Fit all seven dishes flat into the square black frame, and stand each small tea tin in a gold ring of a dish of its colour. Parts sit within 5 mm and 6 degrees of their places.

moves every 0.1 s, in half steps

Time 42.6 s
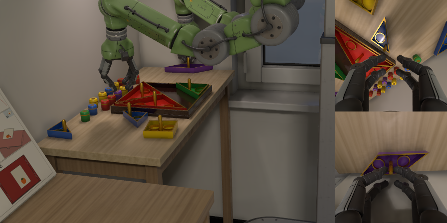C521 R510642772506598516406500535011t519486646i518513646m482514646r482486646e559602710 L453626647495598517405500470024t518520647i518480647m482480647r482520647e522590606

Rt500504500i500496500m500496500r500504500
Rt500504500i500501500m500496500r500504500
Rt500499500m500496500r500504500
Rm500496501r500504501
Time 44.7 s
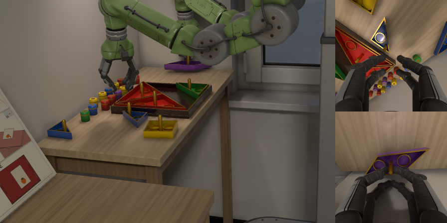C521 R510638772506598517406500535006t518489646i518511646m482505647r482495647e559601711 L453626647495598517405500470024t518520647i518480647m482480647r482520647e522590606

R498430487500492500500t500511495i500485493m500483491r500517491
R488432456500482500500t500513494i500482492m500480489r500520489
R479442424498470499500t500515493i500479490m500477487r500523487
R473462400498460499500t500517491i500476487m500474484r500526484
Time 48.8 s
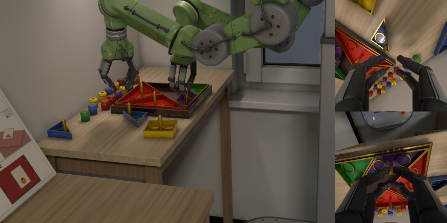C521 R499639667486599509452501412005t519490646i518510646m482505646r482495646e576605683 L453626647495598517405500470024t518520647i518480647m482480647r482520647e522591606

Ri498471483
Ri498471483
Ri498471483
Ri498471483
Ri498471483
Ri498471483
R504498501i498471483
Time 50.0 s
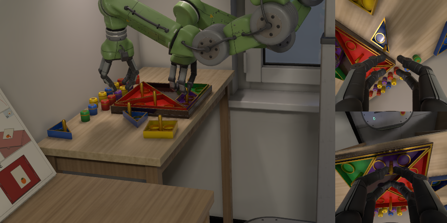C521 R499639667486599509452501412005t519490646i518511646m482505646r482495646e577605683 L453626647495598517405500469024t518520647i518480647m482480647r482520647e522591606

R502502501t500501500i500499500m500499500r500501500 L519524511
Rt500499500i500501500m500501500r500499500 L524536515499496502500
Rt500498500i500501500m500501500r500499500 L521540513
Rt500498499i500501499m500501499r500499499 L512530508500498500500
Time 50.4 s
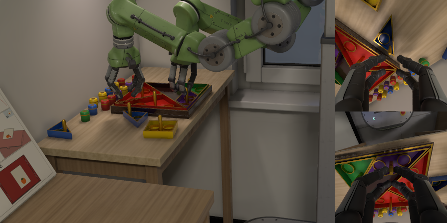C521 R499640668486599509452501412009t519488646i518513646m482507647r482493647e577605683 L457634650494599516406500467024t518520647i518480647m482480647r482520647e526595606

Rt500497499i500502499m500502499r500498499 L507514504
Rt500491500i500509500m500512500r500488500
Rt500493501i500510501m500512500r500488500
R501492498t500496501i500506501
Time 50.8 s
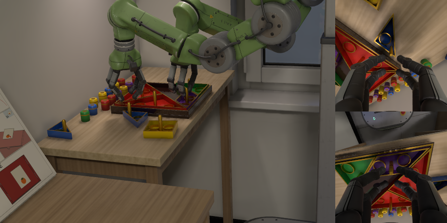C521 R499640668486599509452501412025t519480646i518521646m482517646r482483646e577605683 L457635650494598516406500467024t518520647i518480647m482480647r482520647e526596605

R501482498i500501500 L500498500
R491474508
R469466521t499500500
R452468540500498500500i500499500
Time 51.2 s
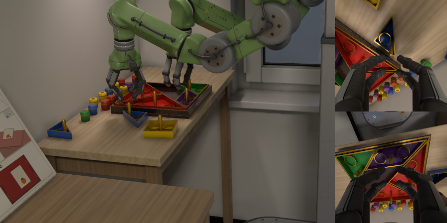C521 R494634671486599509453501412024t519480646i518521646m482520646r482480646e573603683 L457635650494598516406500467024t518520647i518480647m482480647r482520647e526596606

R444476565500496500500
R453484589502496501500
R474486607500494503500 L503498500
R497486616500494503500
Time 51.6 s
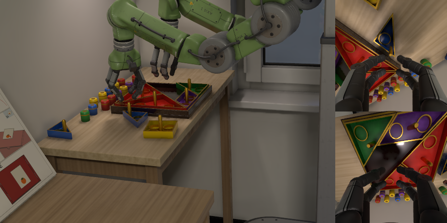C521 R486630691485599508456501410024t518480646i518520646m482520646r482480646e566600685 L457635650494598517406500467024t518520647i518480647m482480647r482520647e526596606

R517486618502494501500
R530488613502494501500
R538490609500494500500
R545492607500496500500
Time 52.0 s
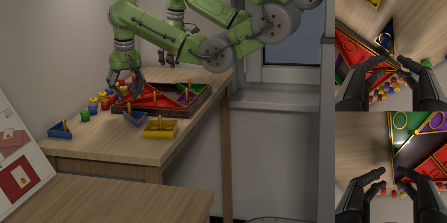C521 R493628715484599506460499408024t518480646i518520646m482520646r482480646e569599690 L457635650494598516406500467024t518520647i518480647m482480647r482520647e526596605

R549492606503496500500
R550492601503494500500
R551494600
R548494589501496498500
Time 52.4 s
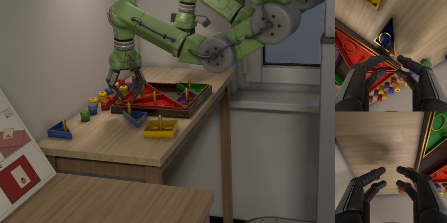C521 R503627737484598506463499407024t518480646i518520646m482520646r482480646e571598694 L457635650494598516406500467024t518520647i518480647m482480647r482520647e526596605

R544494575
R537496561503498500500
R531496550502498501500
R521496534
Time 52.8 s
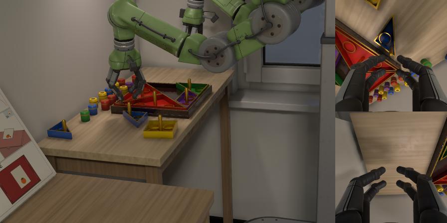C521 R510626748483598506465500406024t518480646i518520646m482520646r482480646e572596697 L457635650494598516406500467024t518520647i518480647m482480647r482520647e526596605

R511498515
R504500501501500498500
hold
R500498497
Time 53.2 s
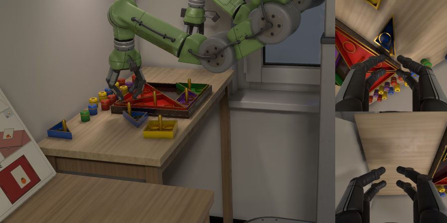C521 R511626750484598506465500406024t518480646i518520646m482520646r482480646e572596698 L457635650494598516406500467024t518520647i518480647m482480647r482520647e526596605

L501506498t500498499i500503499m500503499r500497499
L501520498t500491497i500513495m500513495r500486495
L501528498t500498499i500503499m500504499r500496499
L500528500500498500500t500491497i500513495m500513495r500487495
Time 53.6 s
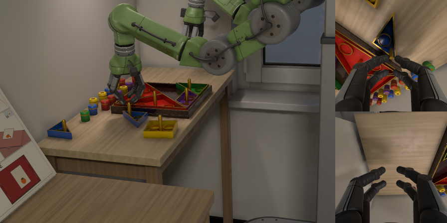C521 R511626750484598506465500406024t518480646i518520646m482520646r482480646e572596698 L457638650494598516406500467011t518514645i518488644m482488644r482512644e527597605

L501520498t500503502i500495503m500495503r500506503
L501512498t500497499i500505499m500504499r500495499
Lt500505502i500493503m500492503r500508503
hold
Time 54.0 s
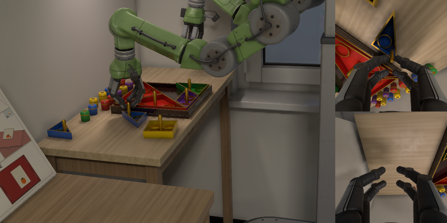C521 R511626750484598506465500406024t518480646i518520646m482520646r482480646e572596698 L457641650494599516406500466013t518515645i518487645m482487645r482512645e527598605

Lt500503502m500494502
Li500498501r500503501
hold
Lt500495500i500505500m500504500r500496500
Lt500494500
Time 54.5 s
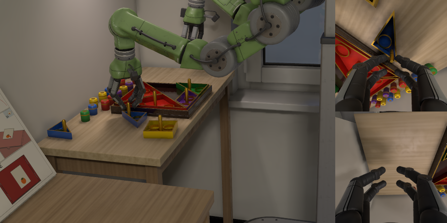C521 R511626750484598506465500406024t518480646i518520646m482520646r482480646e572596698 L457641650494599516406500466014t518515647i518485647m482484646r482515646e527598605

Lt500494500i500505500m500505500r500495500
Lt500494500i500505500m500505500r500496500
Lt500497500i500505500m500504500r500496500
Lt500500499i500500499m500505500r500496500
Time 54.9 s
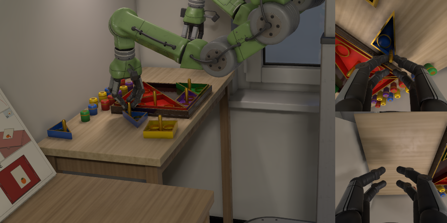C521 R511626750484598506465500406024t518480646i518520646m482520646r482480646e572596698 L457641650494599516406500466008t518511648i518487647m482489646r482511646e527598605

Li500500499m500505500r500496500
Lm500505500r500496500
Lm500504500r500495500
Lt500495498i500508497m500506497r500494497
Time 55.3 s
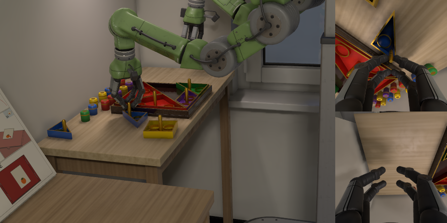C521 R511626750484598506465500406024t518480646i518520646m482520646r482480646e572596698 L457642650494599516406500466009t518512647i518487647m482493647r482507647e527598605

Lt500486494i500520491m500517490r500483490
Lt500479490i500530484m500528482r500473483
Lt500478488i500531482m500529481r500472481
hold
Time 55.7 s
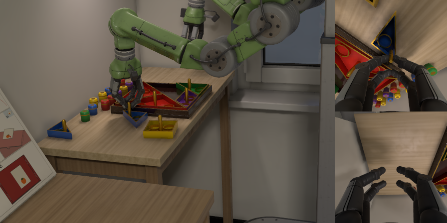C521 R511626750484598506465500406024t518480646i518520646m482520646r482480646e572596698 L457641650494599516406500466004t518509646i518489646m482496645r482505645e527598605

Lr500472483
hold
Lt500480489
L503490500500504500500
L504476501500510500500
L508460507500520500500
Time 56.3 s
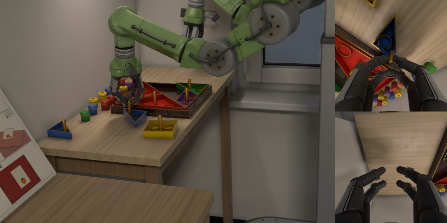C521 R511626750484598506465500406024t518480646i518520646m482520646r482480646e572596698 L457639650495599516405500469004t518509646i518489646m482495645r482505645e527597605

L512448513500532500500
L518444526500542500500
L524446539500550500500
L531454550500558500500
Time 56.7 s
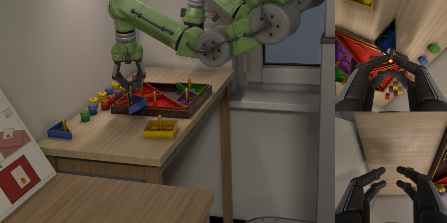C521 R511626750484598506465500406024t518480646i518520646m482520646r482480646e572596698 L461628656499599517400500498004t518509646i518489646m482495645r482505645e524591608

L534464556500560500500
L535474557501562498500
L537480558501568498500
L538486560500570500500
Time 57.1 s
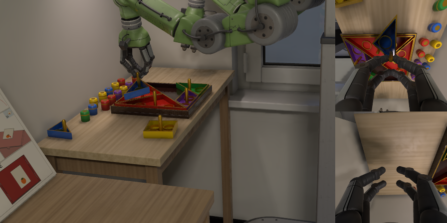C521 R511626750484598506465500406024t518480646i518520646m482520646r482480646e572596698 L468623667507598516408500538004t518509646i518489646m482495645r482505645e522584614

L537490558500570500500
L535494557501568498500
L535496557503568500500
L534496556502570501500
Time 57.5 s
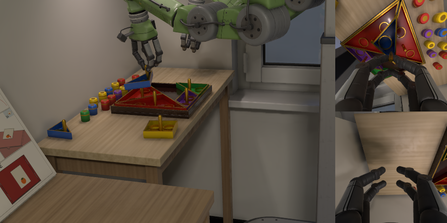C521 R511626750484598506465500406024t518480646i518520646m482520646r482480646e572596698 L477622681515598509444501583004t518509646i518489646m482495645r482505645e521578622

L534496556502570501500
L534498556500568500500
L532502554500566500500
L530504555503562500500
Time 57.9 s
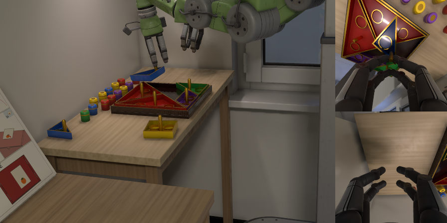C521 R511626751484598506465500406024t518480646i518520646m482520646r482480646e572596698 L484622693517598500492501600004t518509646i518489646m482495645r482505645e519571632

L528508553503556500500
L525514548502550501500
L523524541502544501500
L516532530503536500500
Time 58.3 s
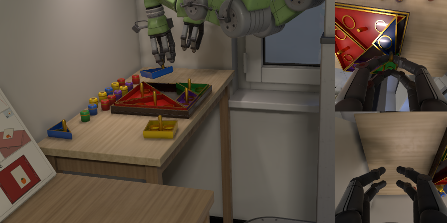C521 R511626751484598506465500406024t518480646i518520646m482520646r482480646e572596698 L489625704517598494530501595004t518509646i518489646m482495645r482505645e519568642

L510536516503530500500
L503530505502520501500
Le500514503
hold
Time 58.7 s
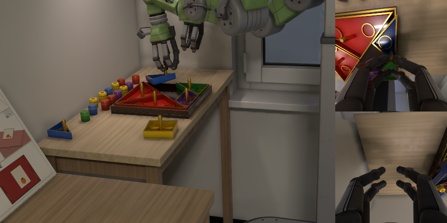C521 R511626751484598506465500406024t518480646i518520646m482520646r482480646e572596698 L490631706516598492545501589004t518509646i518489646m482495645r482505645e519570645

hold
hold
hold
L501498498505492507500
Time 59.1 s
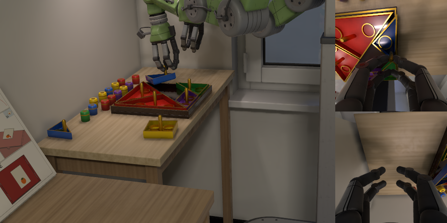C521 R511626751484598506465500406024t518480646i518520646m482520646r482480646e572596698 L490631706515598492544500590004t518509646i518489646m482495645r482505645e519570644

L503498497507484514500
L504502495506488511500
L503506497
L500510497
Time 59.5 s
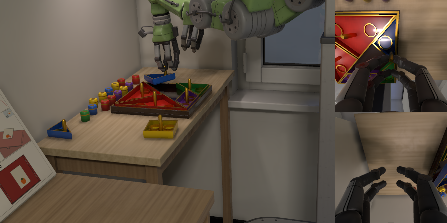C521 R511626750484598506465500406024t518480646i518520646m482520646r482480646e572596698 L490632706509600497538499593004t518509646i518489646m482495645r482505645e522575641

L498510499
L500514497
L501518498
L503522497
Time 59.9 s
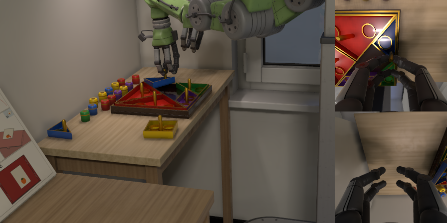C521 R511626751484598506465500406024t518480646i518520646m482520646r482480646e572596698 L490636706510599497538499593004t518509646i518489646m482495645r482505645e522576641

L503520497
L500514497
L500506497
L501502498
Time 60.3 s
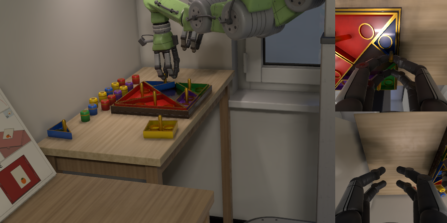C521 R511626751484598506465500406024t518480646i518520646m482520646r482480646e572596698 L490639706510599497538499593004t518509646i518489646m482495645r482505645e522578641

hold
hold
hold
L500500497t500489495i500517492m500515492r500485492
Lt499500500i500501500m500501500r500499500
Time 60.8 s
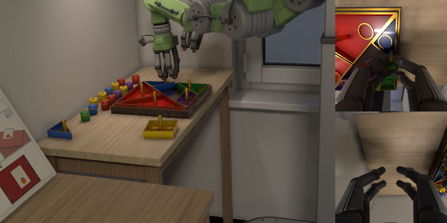C521 R511626751484598506465500406024t518480646i518520646m482520646r482480646e572596698 L490639706509600497538499593004t518509646i518489646m482495645r482505645e522578641

Lt500501500i500499500m500499500r500501500
Lt500501500i500498500m500499500r500501500
L503500497t500501499m500499499r500501499
Lt500502499i500498499m500498499r500502499
Lt500509500i500492500m500489500r500510500
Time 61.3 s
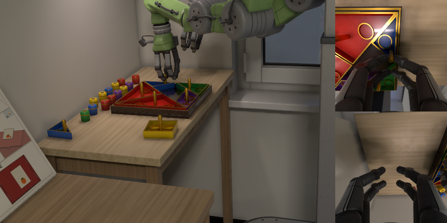C521 R511626751484598506465500406024t518480646i518520646m482520646r482480646e572596698 L490639706509600497538499593010t518513646i518486646m482493645r482508645e522578641

L500496497m500488501r500511501
L500488497t500505501i500495501
L500476497r500505501
L495464490499494502500
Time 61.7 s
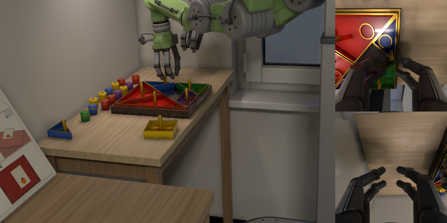C521 R511626751484598506465500406024t518480646i518520646m482520646r482480646e572596698 L490637706510600497538499593024t518520647i518480647m482481646r482518646e522577641

L487458481497486503500m500499500
L473470464498470506500m500499500r500501500
L459490446496454507500
L454500440496444507500
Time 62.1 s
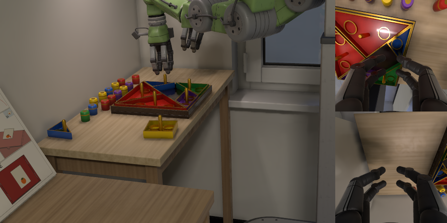C521 R511626751484598506465500406024t518480646i518520646m482520646r482480646e572596698 L485631701507600497522501598024t518520647i518480647m482481646r482519646e522577636

L452500443498440509500
L453500447499438510500
L454502450499436510500
L455500451499436510500
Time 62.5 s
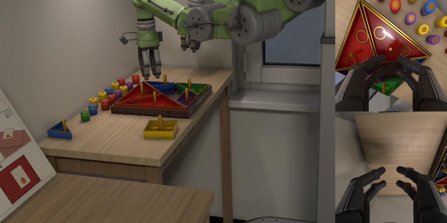C521 R511626750484598506465500406024t518480646i518520646m482520646r482480646e572596698 L473632688501600498471502596024t518520647i518480647m482480646r482520646e521581629

L455500451499436510500
L455500451502434510500
L451500450502430510500
Re501490498 L449500448504428511500
